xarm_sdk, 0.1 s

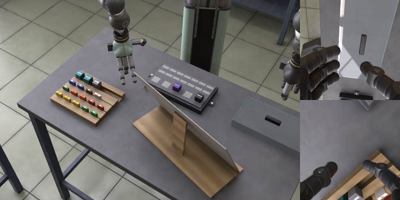R 423 -338 960, 3 2 -100, 94 34 4, 36, tips 0 -28 145, 23 102 129, 0 26 146, -23 102 129. L 587 277 1055, -6 3 -100, 89 -45 -7, 29, tips 0 24 145, 23 -23 147, 0 -23 147, -23 -23 147. Base. Camera 1553 -99 2075, -65 -8 -76, -11 99 -1
right.set_servo_cartesian([423.4, -338.4, 959.8, 177.8, -0.5, 110.1])
right.set_gripper_position(243)
right.move_thumb(0.0, -27.7, 144.8)
right.move_index(23.0, 102.4, 129.4)
right.move_middle(0.0, 26.0, 146.1)
right.move_ring(-23.0, 102.4, 129.4)
left.set_servo_cartesian([587.3, 277.2, 1055.4, -175.9, -0.1, 63.2])
left.set_gripper_position(199)
left.move_thumb(0.0, 24.2, 144.8)
left.move_index(23.0, -23.0, 146.9)
left.move_middle(0.0, -22.9, 146.9)
left.move_ring(-23.0, -22.9, 146.9)
base.move(0.0, 0.0, 0.0)

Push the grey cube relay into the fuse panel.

right.set_servo_cartesian([435.4, -374.1, 959.8, 177.9, -0.5, 95.6])
right.set_gripper_position(249)
right.move_thumb(0.0, -28.8, 144.9)
right.move_index(23.0, 102.4, 129.5)
right.move_middle(0.0, 26.1, 146.1)
right.move_ring(-23.0, 102.4, 129.5)
left.set_servo_cartesian([587.3, 277.2, 1055.6, -175.9, -0.1, 63.2])
left.set_gripper_position(201)
left.move_thumb(0.0, 24.6, 144.9)
left.move_index(23.0, -23.3, 147.0)
left.move_middle(0.0, -23.3, 147.0)
left.move_ring(-23.0, -23.3, 147.0)
base.move(0.0, 0.1, 0.0)
